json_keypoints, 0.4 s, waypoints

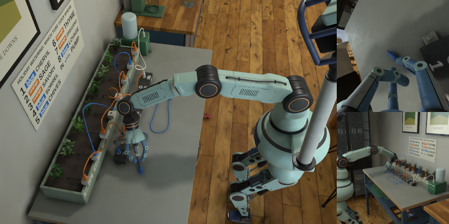R 583 277 866, -27 53 -80, 35 -73 -59, 24, tips 0 26 110, 15 8 146, -15 9 147. Base. Camera 330 960 2072, 11 -63 -77, -98 -18 1
{"arm": {"points": [614.3, 212.9, 962.3, 574.8, 292.7, 878.9, 590.2, 260.6, 852.6], "thumb": [0.0, 25.8, 109.6], "index": [14.8, 8.5, 146.1], "middle": [-15.2, 8.9, 146.6]}, "base": [0.0, 0.0, 0.000]}

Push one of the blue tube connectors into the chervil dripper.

{"arm": {"points": [604.9, 235.2, 940.4, 565.6, 314.8, 856.7, 581.0, 282.8, 830.6], "thumb": [0.0, 25.8, 108.8], "index": [14.7, 8.4, 145.9], "middle": [-14.5, 8.2, 145.9]}, "base": [-0.1, -0.2, 0.000]}
